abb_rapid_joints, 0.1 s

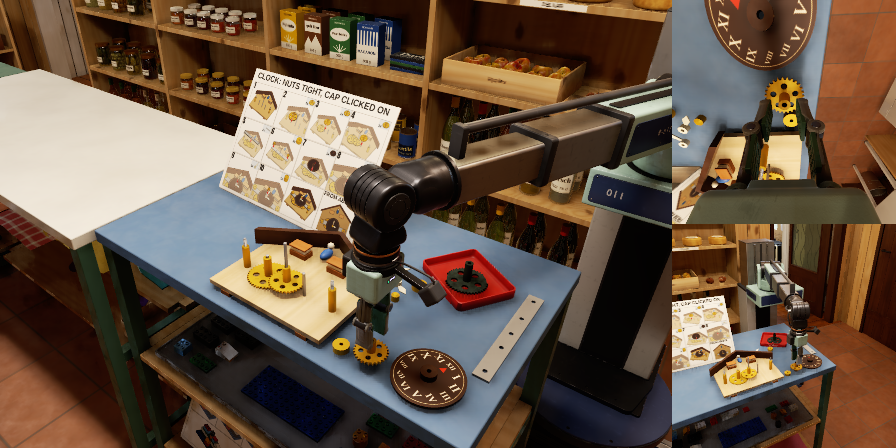R joints 19 93 165 165 0 -93 -108, 799 -251 64, 0 0 -100, 100 0 0, 28. Torso joints 584. Base. Camera 1303 66 621, -67 -52 -53, -61 79 0
MoveAbsJ [18.6,92.7,165.3,165.3,0.1,-92.6,-108.5], vmax, fine, tool0;
g_MoveTo 28.3;
Set_torso [584.5];
Set_base [0.0,0.0,0.0];

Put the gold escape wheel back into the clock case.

MoveAbsJ [18.6,91.5,165.1,165.1,0.1,-91.4,-108.5], vmax, fine, tool0;
Set_base [0.0,-0.1,0.0];
